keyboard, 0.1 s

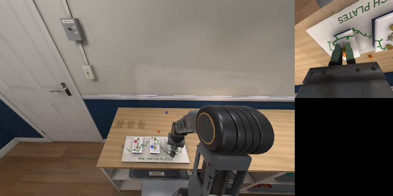R 174 643 325, 0 100 0, -97 0 24, 14. Base. Camera 730, 0 60 80, 100 0 0

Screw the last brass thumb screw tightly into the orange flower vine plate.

> a1 f1 s1 x14
